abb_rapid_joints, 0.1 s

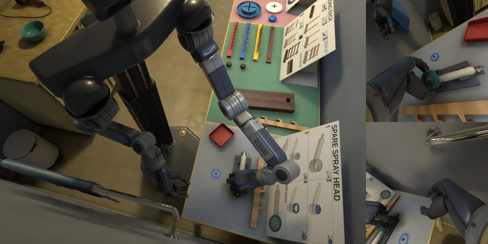R joints -17 -33 -4 132 -36 -49 102, 387 -161 160, 62 44 -65, 58 -82 0, 17, tips 15 24 124, 15 70 126, 6 43 74, -10 40 67, -22 39 59. L joints -8 53 -11 35 41 -106 -117, 509 36 57, 0 1 -100, 71 71 1, 64, tips 14 -7 124, 24 -86 126, 7 -87 126, -10 -41 66, -22 -39 60. Torso joints 695. Base. Camera 531 -224 1009, -37 26 -89, 69 72 -8
T_ROB_R: MoveAbsJ [-16.8,-33.3,-4.0,132.4,-35.6,-48.9,102.5], vmax, fine, tool0;
T_ROB_R: g_MoveTo 17.4;
T_ROB_R: Set_thumb [15.1,24.2,123.9];
T_ROB_R: Set_index [15.1,69.7,125.7];
T_ROB_R: Set_middle [6.1,43.5,74.5];
T_ROB_R: Set_ring [-9.9,40.1,66.5];
T_ROB_R: Set_little [-21.5,39.1,59.4];
T_ROB_L: MoveAbsJ [-8.1,52.9,-11.2,35.2,40.9,-105.5,-116.8], vmax, fine, tool0;
T_ROB_L: g_MoveTo 64.4;
T_ROB_L: Set_thumb [14.4,-7.1,124.4];
T_ROB_L: Set_index [23.6,-86.4,125.6];
T_ROB_L: Set_middle [6.6,-86.5,125.5];
T_ROB_L: Set_ring [-9.6,-40.7,66.2];
T_ROB_L: Set_little [-21.6,-39.2,59.9];
Set_torso [695.2];
Set_base [0.0,0.0,0.0];

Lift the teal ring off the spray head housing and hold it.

T_ROB_R: MoveAbsJ [-16.8,-33.3,-4.1,132.4,-35.7,-48.9,102.5], vmax, fine, tool0;
T_ROB_R: Set_thumb [15.2,24.0,123.9];
T_ROB_R: Set_index [15.4,69.4,124.9];
T_ROB_R: Set_middle [6.0,43.5,74.6];
T_ROB_R: Set_ring [-10.0,40.2,66.7];
T_ROB_R: Set_little [-20.5,39.1,59.4];
T_ROB_L: MoveAbsJ [-8.9,55.9,-12.8,30.1,40.8,-106.9,-123.5], vmax, fine, tool0;
T_ROB_L: g_MoveTo 64.5;
T_ROB_L: Set_thumb [14.6,-6.3,124.4];
T_ROB_L: Set_index [23.6,-86.6,125.6];
T_ROB_L: Set_middle [6.7,-86.4,125.6];
T_ROB_L: Set_ring [-9.6,-40.7,66.3];
T_ROB_L: Set_little [-21.5,-39.2,60.0];
Set_base [0.1,0.0,0.0];
